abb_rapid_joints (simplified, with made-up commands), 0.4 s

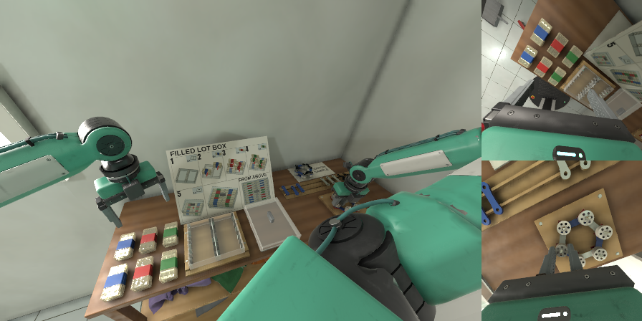R joints 43 131 -93 119 95 -32 28, 160 -684 40, 13 -11 -99, -64 -77 0, 24. L joints 99 11 -84 98 99 -96 88, 497 -64 235, 0 0 -100, 0 -100 0, 110. Torso joints 540. Base. Camera 117 -63 588, 59 -56 -58, -69 -73 0
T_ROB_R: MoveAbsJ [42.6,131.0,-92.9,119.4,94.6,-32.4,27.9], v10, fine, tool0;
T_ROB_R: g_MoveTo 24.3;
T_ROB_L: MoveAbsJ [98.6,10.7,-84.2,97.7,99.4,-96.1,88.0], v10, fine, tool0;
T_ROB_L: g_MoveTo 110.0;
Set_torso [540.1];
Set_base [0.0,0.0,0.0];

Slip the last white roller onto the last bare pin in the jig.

T_ROB_R: MoveAbsJ [42.5,130.5,-93.3,119.2,94.0,-31.9,28.4], v10, fine, tool0;
T_ROB_R: g_MoveTo 0.0;
